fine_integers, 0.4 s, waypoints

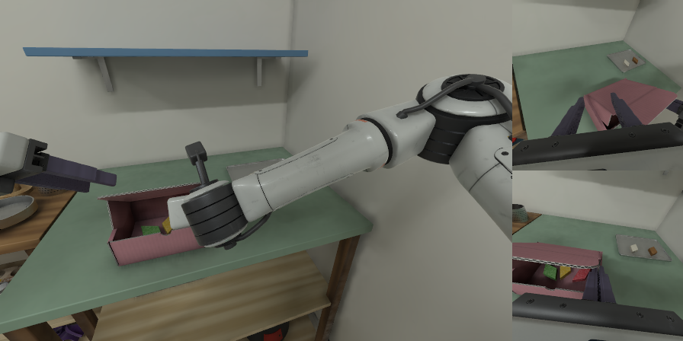R 573 -40 101, 84 0 -54, 0 -100 0, 2. L 607 178 172, 56 -51 -65, -42 -85 30, 64. Base. Head -17 28. Camera 157 -26 397, 84 -26 -47, -29 -96 0
57296,-3958,10123,27510,-53,15115,243,60716,17838,17168,24736,-4026,9618,6381,0,0,0,-2964,4880

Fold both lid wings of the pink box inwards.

57411,-4036,9976,27609,-88,14902,389,64250,11236,16993,23235,-5704,6964,10223,7,10,2,-2958,4884
